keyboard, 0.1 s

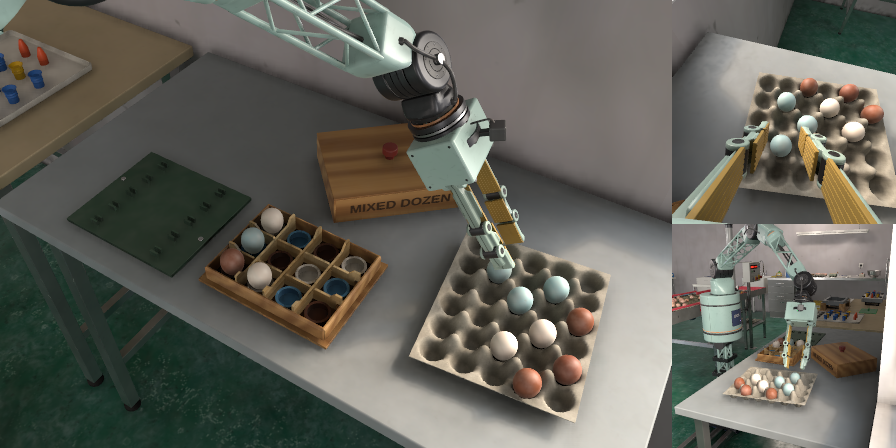R 281 786 711, 51 83 -24, -43 0 -90, 50. Base. Camera 876, 0 72 69, 100 -1 0

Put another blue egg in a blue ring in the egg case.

> f4
